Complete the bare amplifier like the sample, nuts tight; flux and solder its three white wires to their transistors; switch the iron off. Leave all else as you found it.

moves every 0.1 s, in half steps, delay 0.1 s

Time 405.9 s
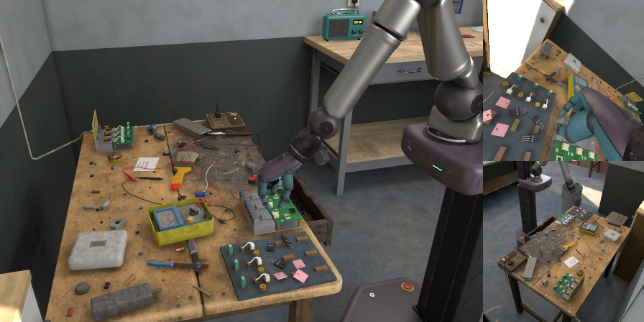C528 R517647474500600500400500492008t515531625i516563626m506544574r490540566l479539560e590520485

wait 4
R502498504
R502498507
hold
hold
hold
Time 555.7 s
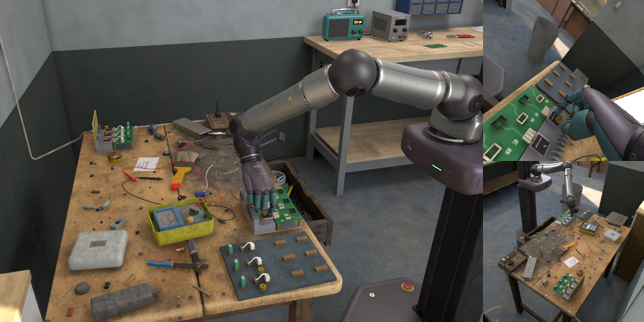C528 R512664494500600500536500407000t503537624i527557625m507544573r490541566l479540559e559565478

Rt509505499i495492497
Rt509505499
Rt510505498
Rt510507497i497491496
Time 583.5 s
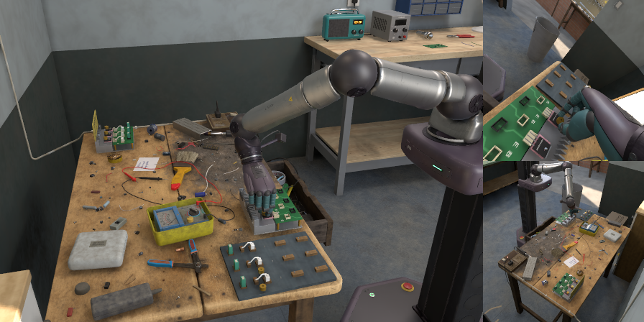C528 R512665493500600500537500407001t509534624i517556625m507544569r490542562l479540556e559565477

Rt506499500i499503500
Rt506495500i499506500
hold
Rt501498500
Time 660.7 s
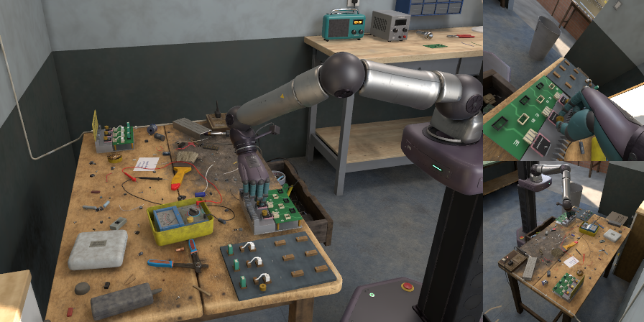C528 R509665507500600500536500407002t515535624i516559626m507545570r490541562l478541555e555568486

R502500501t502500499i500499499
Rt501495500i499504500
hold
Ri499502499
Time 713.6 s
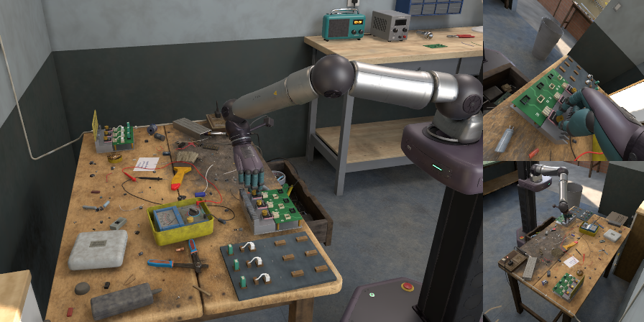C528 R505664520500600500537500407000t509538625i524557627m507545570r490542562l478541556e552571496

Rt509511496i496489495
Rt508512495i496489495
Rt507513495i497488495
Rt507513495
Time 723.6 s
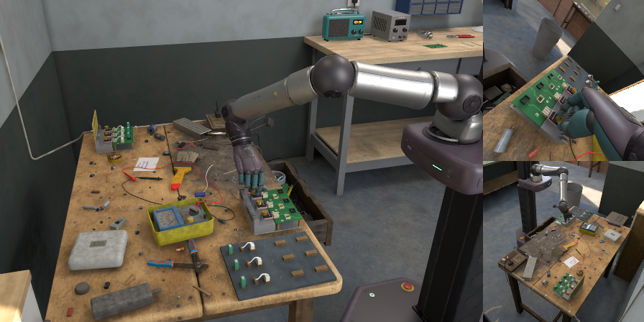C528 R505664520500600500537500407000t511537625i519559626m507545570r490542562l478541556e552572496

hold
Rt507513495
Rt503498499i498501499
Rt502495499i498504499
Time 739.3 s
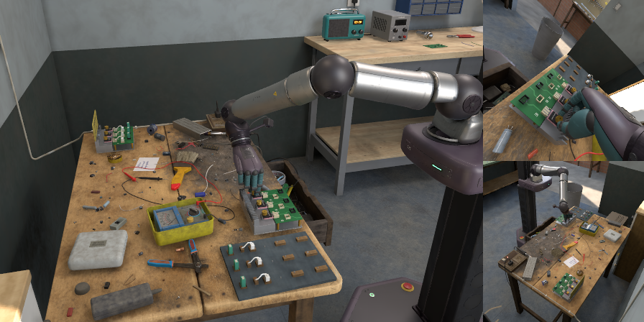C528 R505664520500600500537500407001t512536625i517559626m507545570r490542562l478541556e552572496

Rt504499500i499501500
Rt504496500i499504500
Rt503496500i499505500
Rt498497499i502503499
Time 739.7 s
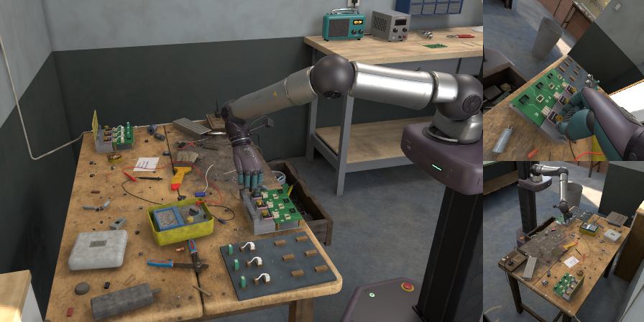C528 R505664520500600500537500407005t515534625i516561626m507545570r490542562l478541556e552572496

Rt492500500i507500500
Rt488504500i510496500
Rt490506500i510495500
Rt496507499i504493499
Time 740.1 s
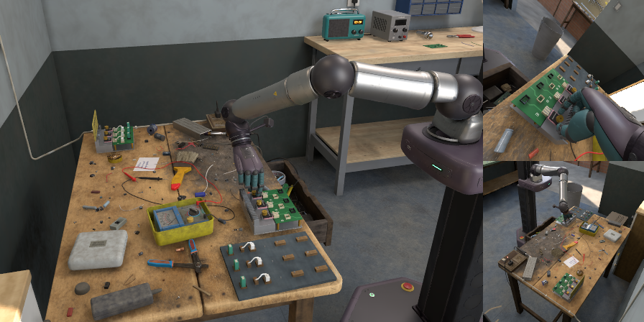C528 R505664520500600500537500407006t509532625i523563626m507545570r490542562l478541556e552572496

Rt504510499i498491498
Rt509512498i494488496
Rt511508499i495491497
hold
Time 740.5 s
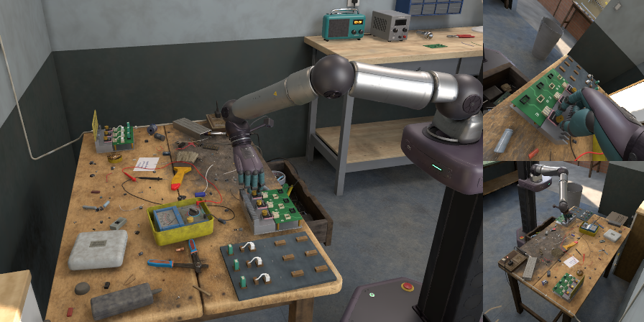C528 R505664520500600500537500407000t506540624i525556625m507545570r490542562l478541556e552572496

Rt510507498
Rt509509497i496491496
Rt510510496i496490496
Ri496489496
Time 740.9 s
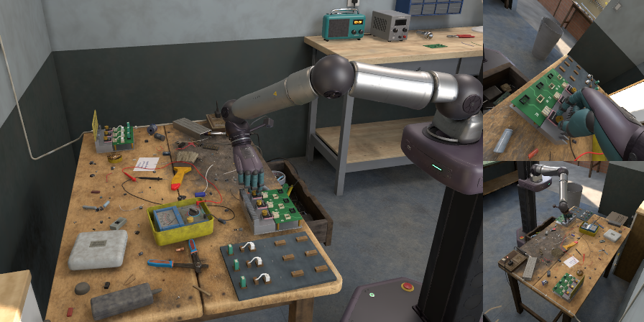C528 R505664520500600500537500407000t510538625i523557626m507545570r490542562l478541556e552572496

Rt509512496i497488496
hold
Rt507513495i499487495
Rt503500500i498500500
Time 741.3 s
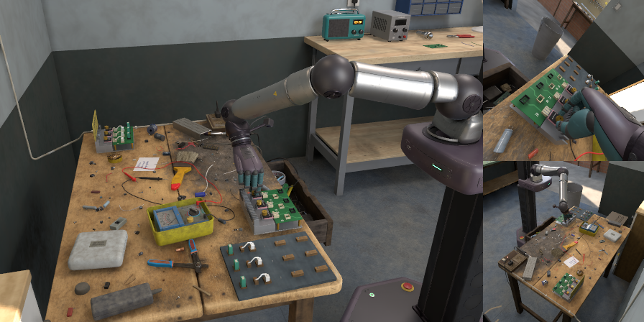C528 R505664520500600500537500407001t515536625i518559626m507545570r490542562l478541556e552572496

Rt502497500i498503500
Rt501496500i499505500
Rt499497499i501503499
Rt494499500i506501500
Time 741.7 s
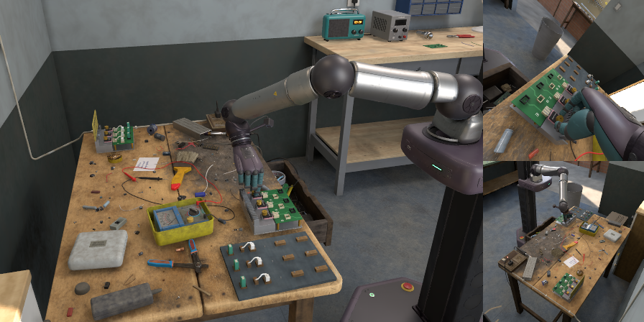C528 R505664520500600500537500407006t517533625i515562626m507545570r490542562l478541556e552572496

Rt489502500i510498500
Rt488505500i510495500
Rt493506499i506494499
Rt501509499i500492499
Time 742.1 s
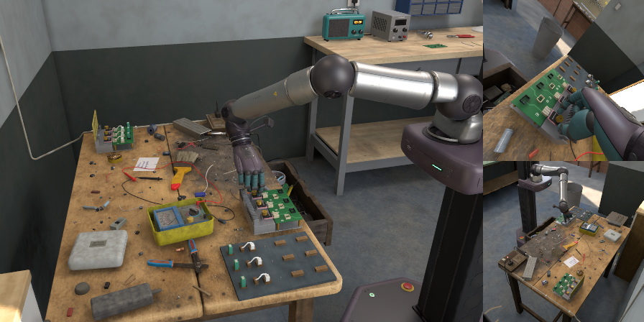C528 R505664520500600500537500407003t505535625i527560626m507545570r490542562l478541556e552572496

Rt508511498i496489497
Rt510512498i495488497
Rt510507499i495492497
hold
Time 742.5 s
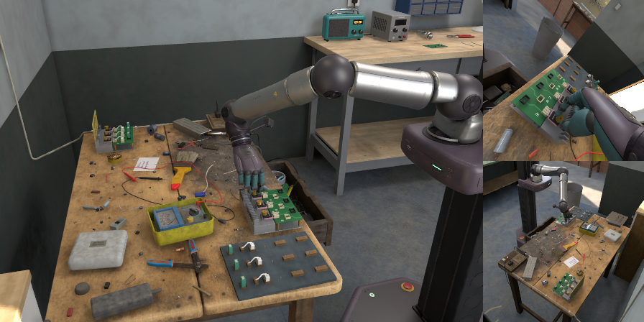C528 R505664520500600500537500407000t507540624i526555626m507545570r490542562l478541556e552572496

R502500501t510508498
Rt510509497i496491496
Rt510510496i496490496
Rt510511496
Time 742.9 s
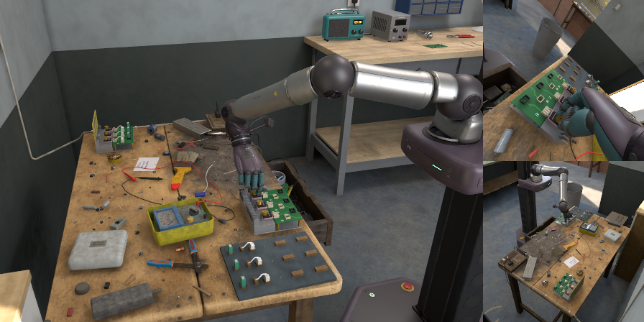C528 R505664520500600500537500407000t509538625i522558626m507545570r490542562l478541556e552572496

Ri498488496
Rt508513496i498487496
Rt508513495
Rt504498499i499501499
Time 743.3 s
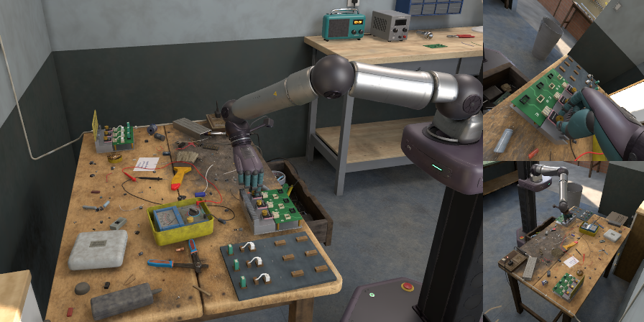C528 R505664520500600500537500407001t514536625i516560626m507545570r490542562l478541556e552572496

Rt503495499i500504499
Rt501496500
Rt496498500i504502500
Rt490501500i508499500
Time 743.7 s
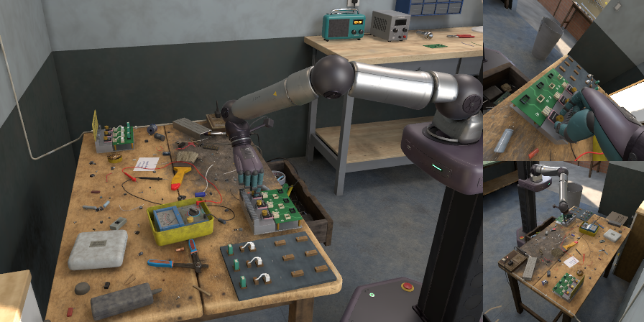C528 R505665520500600500537500407007t517532624i516563625m507545570r490542562l478541556e552572496

Rt488504500i511496500
Rt491506500i508494500
Rt498508500i502493500
Rt506511499i497490498
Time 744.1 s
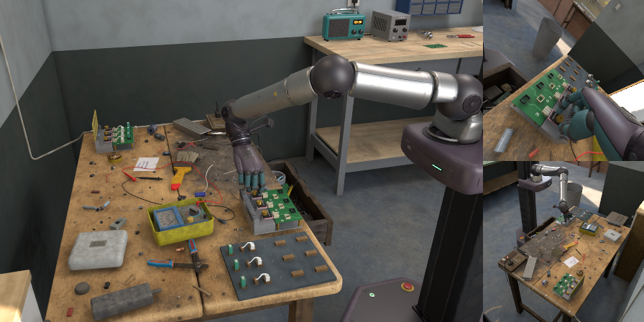C528 R505664520500600500537500407001t504536624i527559626m507545570r490542562l478541556e552572496

Rt510512498i495488496
Rt510507499i495491497
Rt510507499
Rt510508498
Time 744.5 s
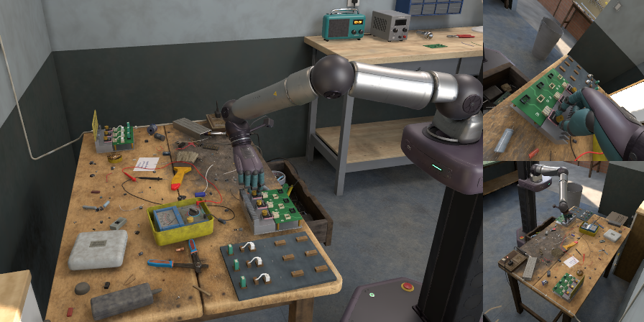C528 R505664520500600500537500407000t508539625i525557626m507545570r490542562l478541556e552572496

Rt510509497i496490496
Rt510510496
Ri496489495
Rt509512495i496488495
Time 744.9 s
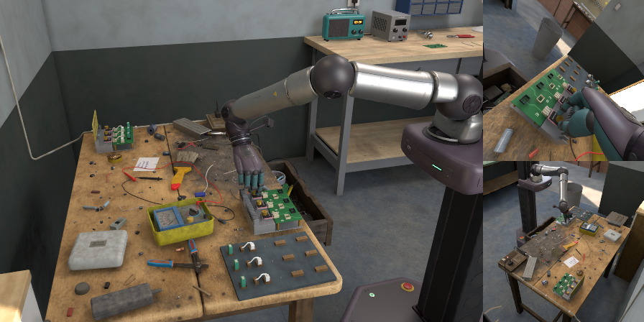C528 R505664520500600500537500407000t510537625i522558626m507545570r490542562l478541556e552572496

Rt509512495
hold
Rt503500500i499500500
Rt502497500i499503500
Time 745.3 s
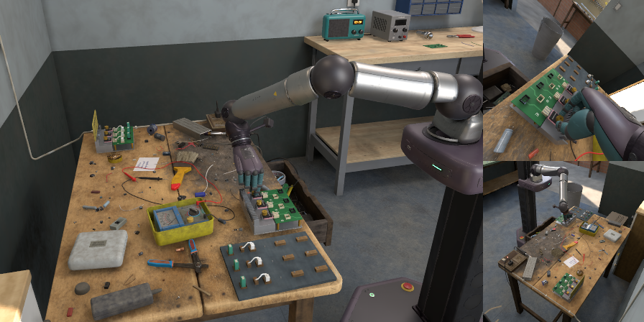C528 R505665520500600500537500407002t515535624i516560626m507545570r490542562l478541556e552572496

Rt502496500i499504500
Rt499497500i502503500
Rt493499500i507501500
Rt488503500i510497500
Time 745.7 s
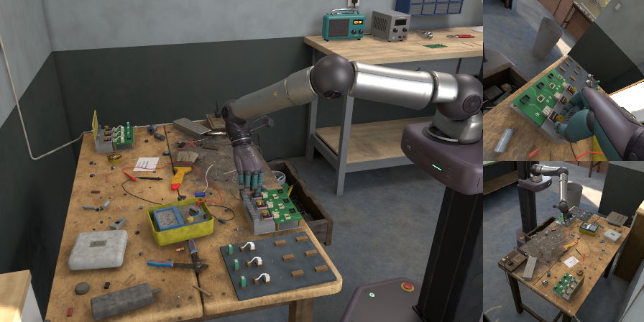C528 R505664520500600500537500407008t517532625i516563626m507545570r490542562l478541556e552572496

Rt488506500i510495500
Rt495507499i505494499
Rt503509499i499491498
Rt509512498i495488497
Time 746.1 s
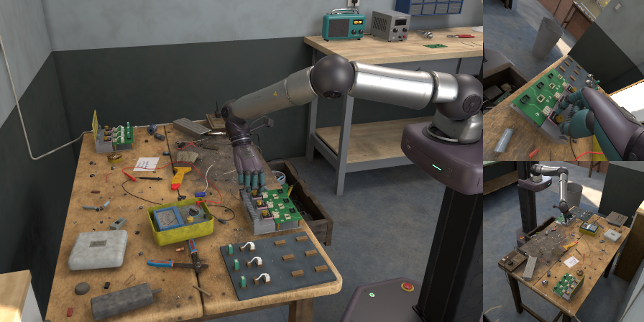C528 R505664520500600500537500407001t504536625i527559626m507545570r490542562l478541556e552572496

Rt509511498i494488496
Rt510507499i495491497
hold
Rt510508497i497491496
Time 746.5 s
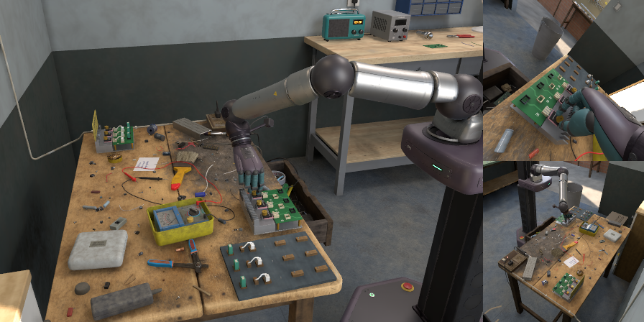C528 R505664520500600500537500407000t508539625i523557626m507545570r490542562l478541556e552572496

Rt510509497i497490496
Rt510510496i496489495
Rt510511496
Rt509512496i497488496
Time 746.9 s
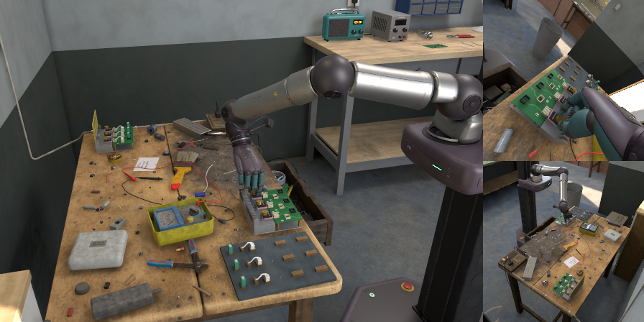C528 R505664520500600500537500407000t511537625i519559626m507545570r490542562l478541556e552572496

hold
Rt507514495
Rt503498500i500502500
Rt502495500i499504500
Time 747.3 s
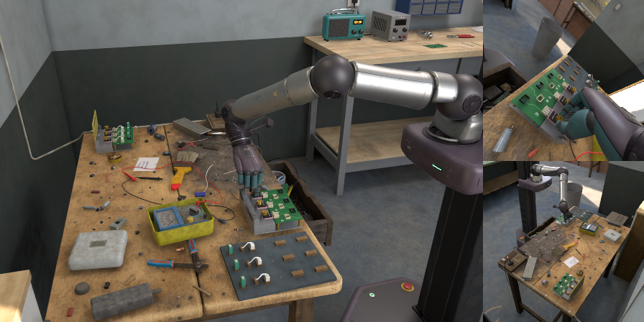C528 R505664520500600500537500407001t515536625i515560626m507545570r490542562l478541556e552572496

Rt500495500i500504500
Rt495498500i505502500
Rt490502500i510499500
Rt488505500i511495500
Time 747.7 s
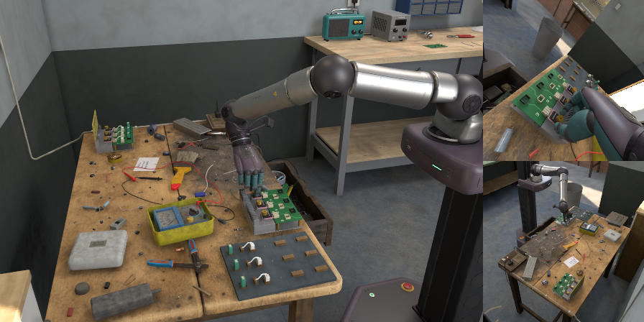C528 R505664520500600500537500407008t513531625i518564626m507545570r490542562l478541556e552572496

Rt492506499i507494499
Rt500508499i501492498
Rt507511498i496489497
Rt510512498i495488497
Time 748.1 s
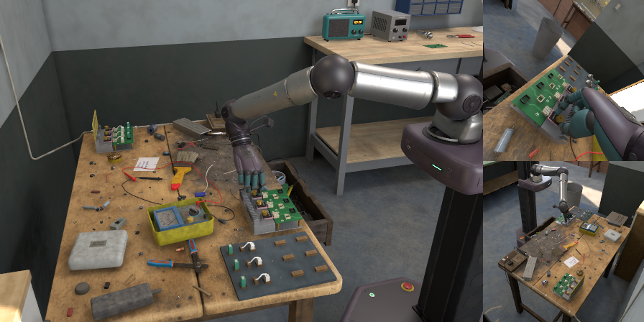C528 R505664520500600500537500407000t505539624i527556625m507545570r490542562l478541556e552572496

Rt510507499i495491498
Rt510507499i496492497
Rt510508498i496491496
Rt509509497i496490496
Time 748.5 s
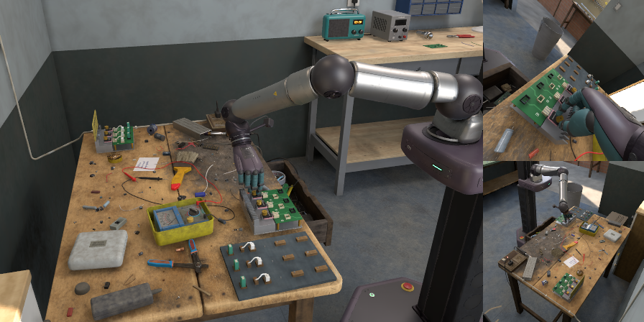C528 R505664520500600500537500407000t508539625i524557626m507545570r490542562l478541556e552572496

Rt509510496
Rt509511496i496489496
Ri497488495
Rt508513495
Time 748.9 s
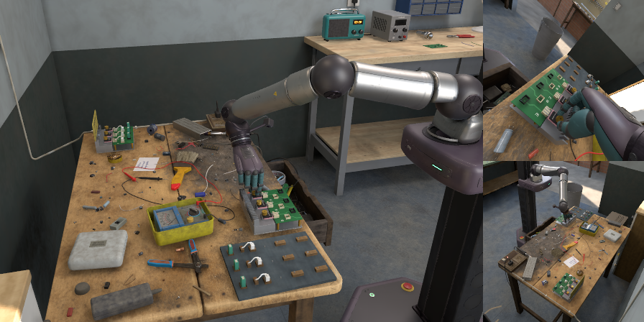C528 R505664520500600500537500407000t512536625i520559626m507545570r490542562l478541556e552572496

hold
Rt502499500i499501500
Rt501496500i499504500
Rt501495500i499504500
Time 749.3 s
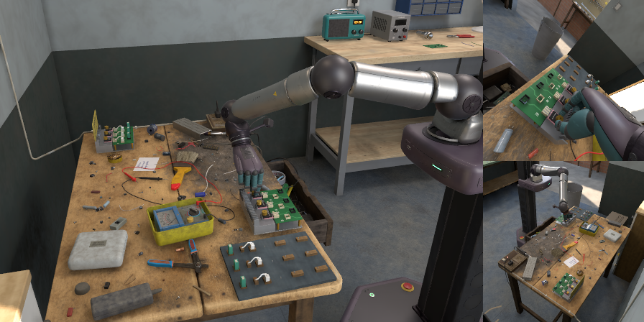C528 R505665520500600500537500407002t517536625i516560626m507545570r490542562l478541556e552572496

Rt497497500i502503500
Rt491500500i507500500
Rt488504500i511497500
Rt490506500i510495500
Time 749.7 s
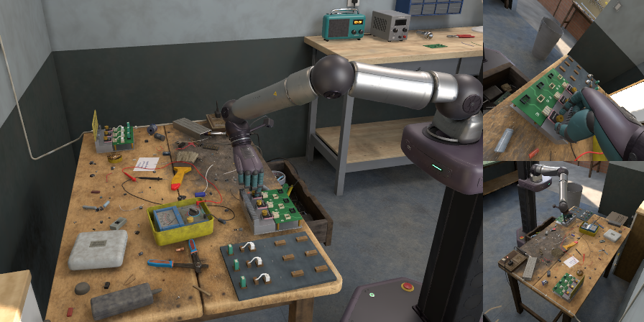C528 R505664520500600500537500407008t513531625i519564626m507545570r490542562l478541556e552572496

Rt497507499i504493499
Rt504510499i497490498
Rt509512498i494487496
Rt510508499i495491497
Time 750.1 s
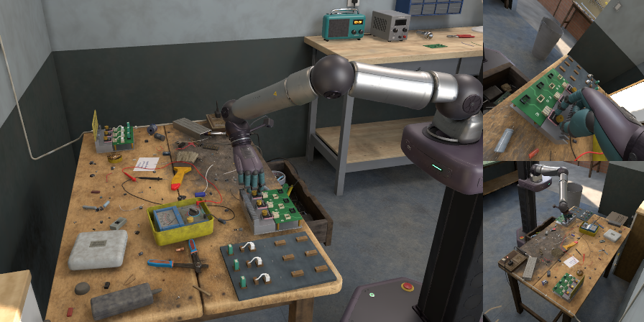C528 R505664520500600500537500407000t507540624i526556626m507545570r490542562l478541556e552572496

hold
Rt510508498
Rt510508497i496491496
Rt510509497
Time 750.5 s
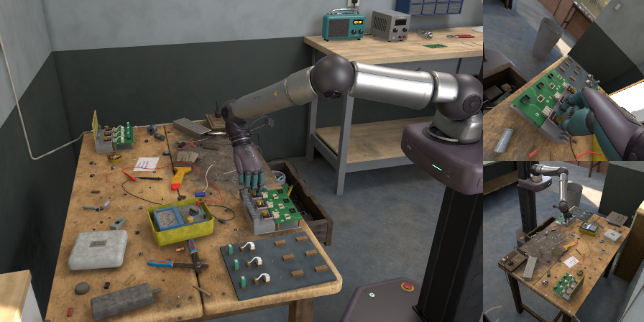C528 R505664520500600500537500407000t508539625i524557626m507545570r490542562l478541556e552572496

Rt510510496i496489496
Ri496488496
Rt509512495
hold
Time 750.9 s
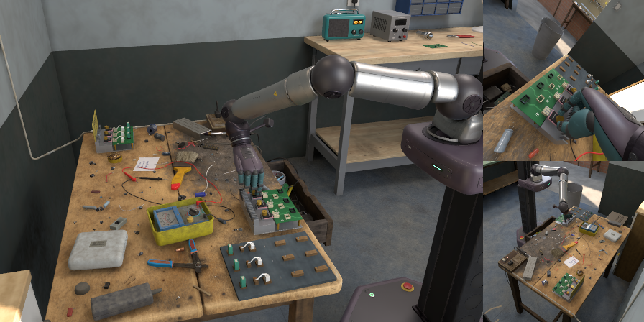C528 R505664520500600500537500407001t512536625i519559626m507545570r490542562l478541556e552572496

Rt503500500i499500500
Rt502497500i499502500
Rt501496500i499504499
Rt499497499i501503499
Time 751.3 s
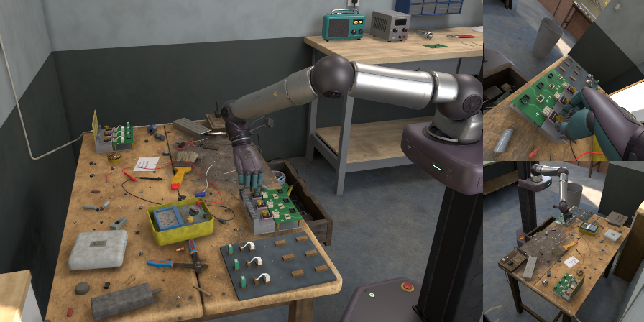C528 R505664520500600500537500407004t517534625i516561627m507545570r490542562l478541556e552572496

Rt494499500i506501500
Rt489502500i510498500
Rt488505500i510495500
Rt493506500i506494500
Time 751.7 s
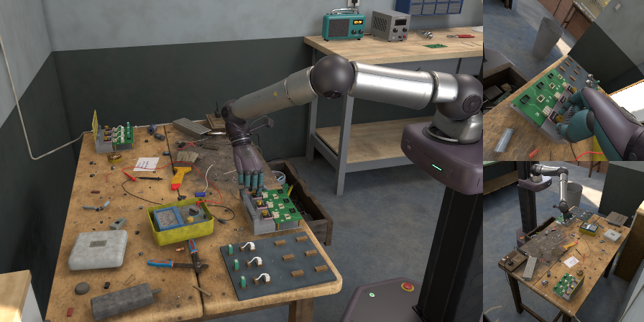C528 R505664520500600500537500407006t509533625i524562626m507545570r490542562l478541556e552572496

Rt501509500i500492499
Rt508511498i496489497
Rt510512498i494488496
Rt510507498i495491497
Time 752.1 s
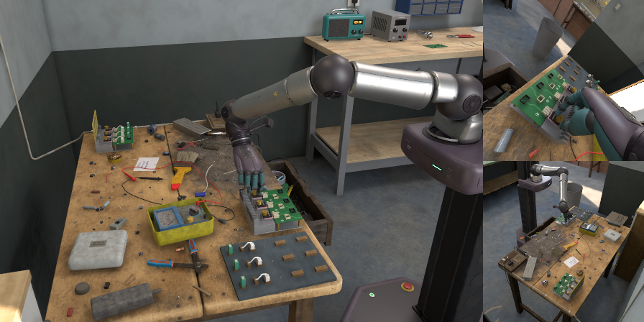C528 R505664520500600500537500407000t506540625i526556626m507545570r490542562l478541556e552572496

Rt510507498
Ri497491496
Rt510509497i496490496
Rt510510496
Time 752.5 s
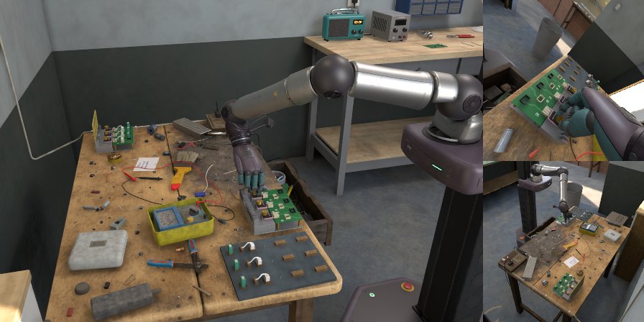C528 R505664520500600500537500407000t509538625i523557626m507545570r490542562l478541556e552572496

Rt510511496i496489496
hold
Rt508513495
hold
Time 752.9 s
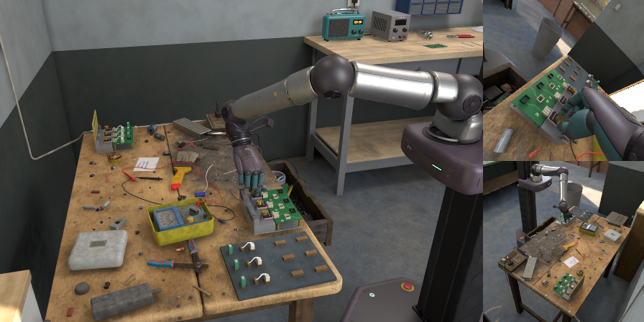C528 R505665520500600500537500407001t513536625i518559626m507545570r490542562l478541556e552572496

Rt503499500i498501500
Rt503495500i498504499
Rt502496500i499504499
Rt497497500i504502500
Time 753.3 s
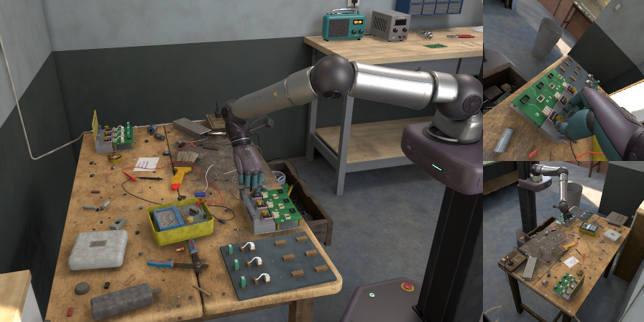C528 R505664520500600500537500407006t517533624i515562626m507545570r490542562l478541556e552572496

Rt491501500i509500500
Rt488504500i511496500
Rt491506500i508494500
Rt497508499i502493499
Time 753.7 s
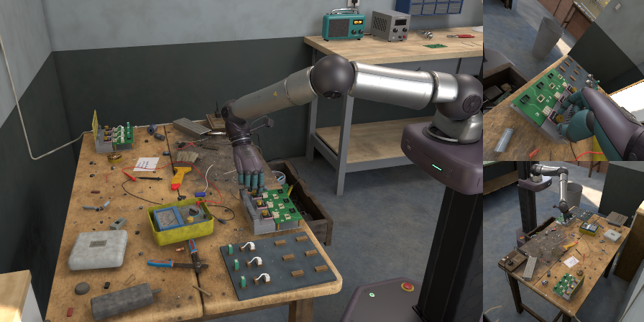C528 R505664520500600500537500407004t507534625i526561626m507545570r490542562l478541556e552572496

Rt505510499i496490498
Rt509512498i494488496
Rt510507499i495491497
hold
